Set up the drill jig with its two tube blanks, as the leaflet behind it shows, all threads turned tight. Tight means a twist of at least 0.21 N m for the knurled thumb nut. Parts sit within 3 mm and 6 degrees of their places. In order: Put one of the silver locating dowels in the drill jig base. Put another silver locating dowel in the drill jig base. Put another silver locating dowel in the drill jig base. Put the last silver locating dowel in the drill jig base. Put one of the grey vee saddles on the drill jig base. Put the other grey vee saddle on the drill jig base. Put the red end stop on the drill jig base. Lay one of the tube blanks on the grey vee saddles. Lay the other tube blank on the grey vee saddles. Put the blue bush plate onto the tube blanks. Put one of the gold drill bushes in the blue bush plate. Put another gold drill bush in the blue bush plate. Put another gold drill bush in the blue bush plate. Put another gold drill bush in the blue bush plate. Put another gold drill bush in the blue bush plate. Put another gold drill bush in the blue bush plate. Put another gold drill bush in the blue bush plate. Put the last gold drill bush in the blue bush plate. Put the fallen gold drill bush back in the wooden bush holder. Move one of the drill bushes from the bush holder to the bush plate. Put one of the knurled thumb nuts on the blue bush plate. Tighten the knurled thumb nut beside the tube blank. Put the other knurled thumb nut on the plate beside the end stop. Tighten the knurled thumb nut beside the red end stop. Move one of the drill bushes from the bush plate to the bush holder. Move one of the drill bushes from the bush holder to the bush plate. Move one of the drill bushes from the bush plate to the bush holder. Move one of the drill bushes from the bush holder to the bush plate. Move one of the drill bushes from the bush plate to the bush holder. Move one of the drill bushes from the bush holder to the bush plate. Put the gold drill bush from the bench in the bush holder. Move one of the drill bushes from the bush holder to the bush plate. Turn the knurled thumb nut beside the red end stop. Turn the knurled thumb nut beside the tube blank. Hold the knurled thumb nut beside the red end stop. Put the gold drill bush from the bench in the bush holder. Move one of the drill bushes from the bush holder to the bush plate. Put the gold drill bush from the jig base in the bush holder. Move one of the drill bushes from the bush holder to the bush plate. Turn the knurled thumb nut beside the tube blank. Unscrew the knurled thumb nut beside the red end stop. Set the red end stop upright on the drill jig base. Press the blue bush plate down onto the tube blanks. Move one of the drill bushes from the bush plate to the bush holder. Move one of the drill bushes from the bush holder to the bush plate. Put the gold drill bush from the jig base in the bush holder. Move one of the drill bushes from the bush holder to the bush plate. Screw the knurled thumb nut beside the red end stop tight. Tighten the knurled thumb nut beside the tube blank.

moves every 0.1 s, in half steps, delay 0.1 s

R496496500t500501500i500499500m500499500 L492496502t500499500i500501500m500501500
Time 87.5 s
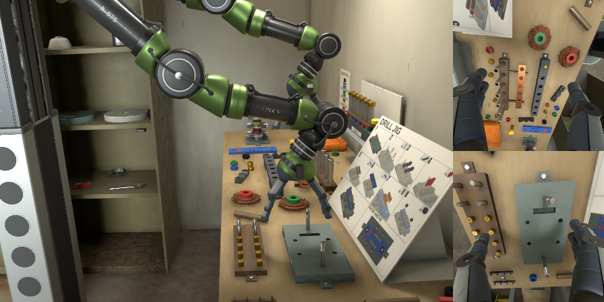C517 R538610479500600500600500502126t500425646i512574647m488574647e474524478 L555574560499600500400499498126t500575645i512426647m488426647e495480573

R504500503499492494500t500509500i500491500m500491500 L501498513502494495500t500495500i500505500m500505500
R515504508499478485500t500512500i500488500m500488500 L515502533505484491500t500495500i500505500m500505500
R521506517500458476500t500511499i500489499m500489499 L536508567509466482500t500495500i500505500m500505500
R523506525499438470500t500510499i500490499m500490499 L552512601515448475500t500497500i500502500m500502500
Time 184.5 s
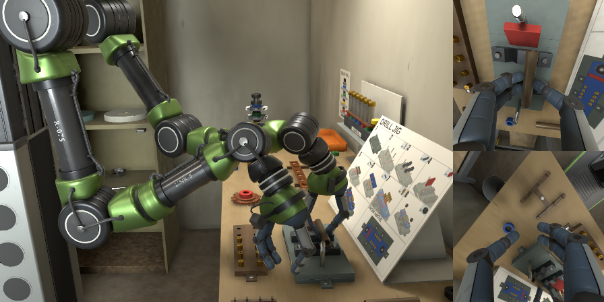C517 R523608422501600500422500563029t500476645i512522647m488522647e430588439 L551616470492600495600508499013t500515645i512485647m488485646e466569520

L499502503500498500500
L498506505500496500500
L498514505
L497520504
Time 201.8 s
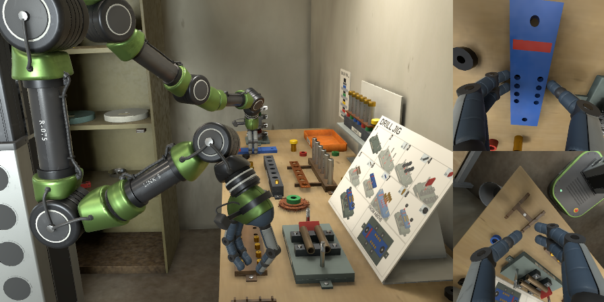C517 R507608423500600500422500563020t500481645i512518646m488518646e415588440 L524629685500600499501501600058t500539645i512464647m488464647e468551606

Lt500495500i500500499
Lt500497499i500503499m500503499
Lt500490498i500509498m500509498
Lt500484497i500514498m500514498
L497494495t500482497i500515498m500514498
L498474492500502500500t500482496i500515497m500514497
L501452479500506500500
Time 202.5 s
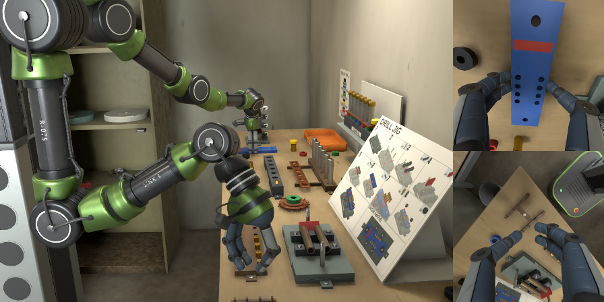C517 R507608423500600500422500563020t500481645i512518646m488518646e415588440 L524630685500600499501501600053t500536645i512466646m488466646e468551606

L506434446502514499500
L509428407502522499500
L510432371502528499500
L512440353502532499500
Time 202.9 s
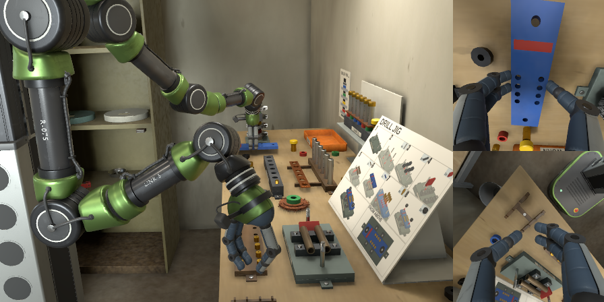C517 R508608423500600500422500563020t500481645i512518646m488518646e415588440 L525624681500600499505501600052t500536645i512466647m488466646e464560599

L513450346502532499500
L514460343502532499500
L516466342502532499500
L516470342502534499500
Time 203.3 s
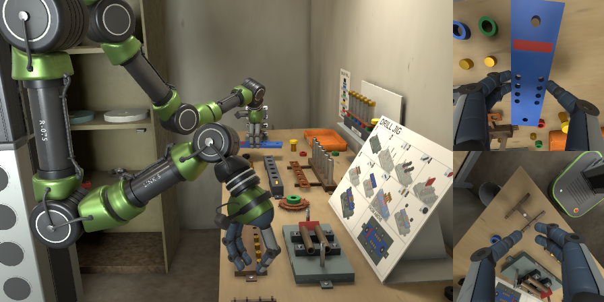C517 R507608423500600500422500563020t500481645i512518646m488518646e415588440 L527615657500600501523499597052t500536645i512466647m488466646e458573584

L515472340502534499500
L515474340502534499500
L515476340500532500500
L515478340500532500500
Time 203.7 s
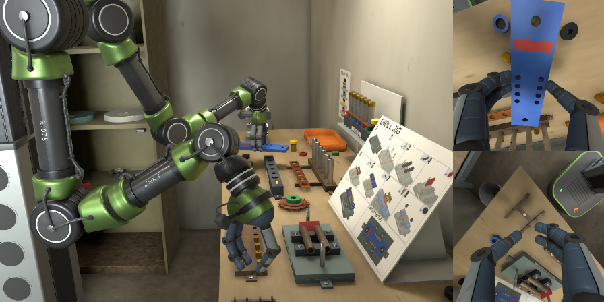C517 R507608423500600500422500563020t500481645i512518646m488518646e415588440 L530611633501600502540498592052t500536645i512466647m488466646e452579571

L515480340500532500500
L516482342501532497500
L516482342501532497500
L516482342501534497500
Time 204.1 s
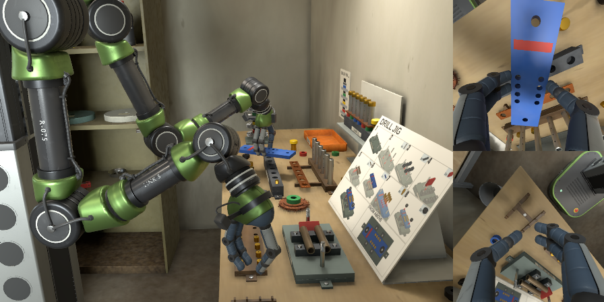C517 R507608423500600500422500563020t500481645i512518646m488518646e415588440 L532609608501600503555497584052t500536645i512466647m488466646e447583562

L515484340500534500500
L515484340500534500500
L515486340499532498500
L516486342501532497500
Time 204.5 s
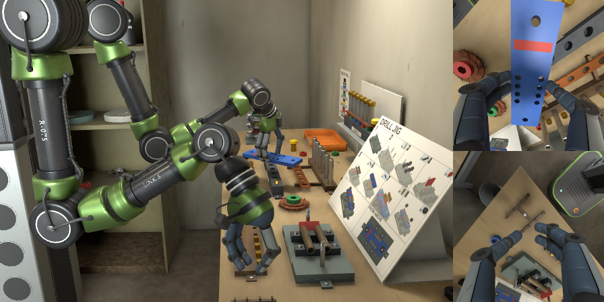C517 R507608423500600500422500563020t500481645i512518646m488518646e415588440 L535607584502600503569496573052t500536645i512466647m488466646e443585555

L514488343501532497500
L514488343501532497500
L515490340499532498500
L516490342499532498500
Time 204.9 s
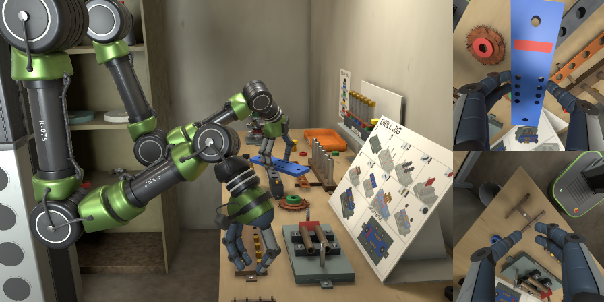C517 R507608423500600500422500563020t500481645i512518646m488518646e415588440 L537605560504600504580495560052t500536645i512466647m488466646e442585550

L516490342499534498500
L514490343499534498500
L514490341499534498500
R498498501 L514492341499532498500
